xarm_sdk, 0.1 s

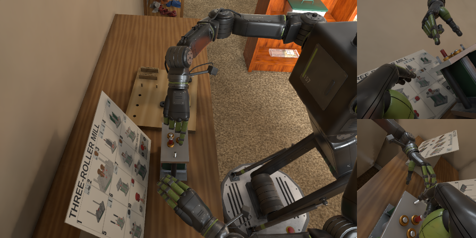R 543 36 200, 1 2 -100, 16 99 2, 67, tips 15 -9 124, 15 101 125, 6 44 74, -10 40 66, -22 40 59. L 582 207 106, 44 -67 -60, -42 43 -80, 96, tips 15 12 123, 21 -106 124, 4 -106 125, -13 -107 122, -28 -104 102. Base. Camera 668 555 839, -14 -65 -74, -99 16 5
right.set_servo_cartesian([543.1, 36.4, 199.7, 178.8, 0.2, 170.9])
right.set_gripper_position(590)
right.move_thumb(15.0, -9.1, 123.8)
right.move_index(14.9, 101.2, 125.2)
right.move_middle(5.9, 43.7, 74.2)
right.move_ring(-10.0, 40.5, 66.0)
right.move_little(-21.5, 39.5, 59.2)
left.set_servo_cartesian([581.6, 207.3, 106.2, -126.7, -5.3, -143.1])
left.set_gripper_position(850)
left.move_thumb(15.0, 12.0, 123.1)
left.move_index(21.1, -105.7, 124.2)
left.move_middle(4.0, -106.2, 125.3)
left.move_ring(-12.5, -106.9, 121.5)
left.move_little(-28.1, -104.4, 102.2)
base.move(0.0, 0.0, 0.0)

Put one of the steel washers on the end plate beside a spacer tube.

right.set_servo_cartesian([534.7, 9.9, 207.3, 178.9, 0.2, 164.1])
right.set_gripper_position(418)
right.move_thumb(15.0, 5.0, 122.4)
right.move_index(15.0, 89.4, 124.3)
right.move_middle(5.9, 43.7, 74.1)
right.move_ring(-10.0, 40.7, 65.9)
right.move_little(-21.3, 39.5, 58.9)
left.set_servo_cartesian([581.1, 206.9, 106.6, -126.8, -5.2, -143.1])
left.move_thumb(15.0, 11.9, 123.1)
left.move_index(21.1, -105.6, 124.2)
base.move(0.0, 0.1, 0.0)
